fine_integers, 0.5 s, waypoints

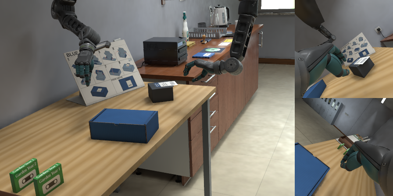R 356 -198 225, 26 0 -97, 97 0 26, 0, tips 14 41 123, 18 52 126, 6 44 68, -10 41 60. L -9 202 139, -21 -68 -70, 22 66 -72, 31, tips 15 -24 125, 21 -70 126, 4 -70 126, -13 -70 122. Base. Camera 1826 295 644, -94 -16 -31, -15 99 -7
35616,-19817,22486,20880,20827,2763,0,1427,4101,12345,1774,5226,12568,633,4363,6833,-985,4110,6027,-853,20207,13936,-4340,-27624,11683,3092,1543,-2389,12461,2110,-6991,12588,388,-6970,12551,-1253,-6997,12190,0,0,0

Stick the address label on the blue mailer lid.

35600,-19810,22490,20884,20839,2770,0,1502,4480,12243,1728,4930,12473,635,4363,6842,-987,4107,6036,-869,20204,13937,-4336,-27630,11679,3093,1536,-2392,12464,2112,-6988,12589,387,-6968,12554,-1254,-6996,12193,-1,-1,2772
